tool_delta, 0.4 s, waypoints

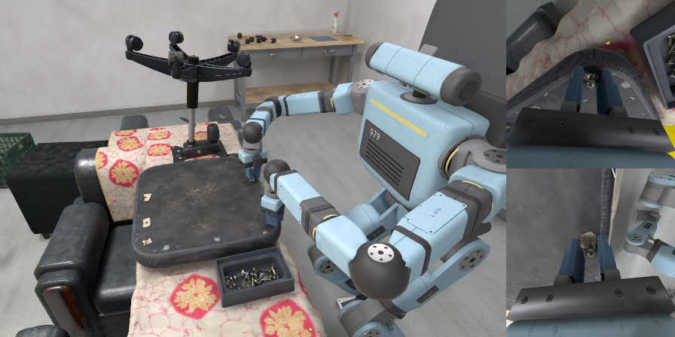R -3 659 1002, 0 100 0, 90 0 44, 22. L 66 665 754, 0 100 0, -52 0 -86, 22. Camera 753, 0 54 84, 100 0 0

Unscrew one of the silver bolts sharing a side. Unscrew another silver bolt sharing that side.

R500500500500500546481 L500500500500500546478
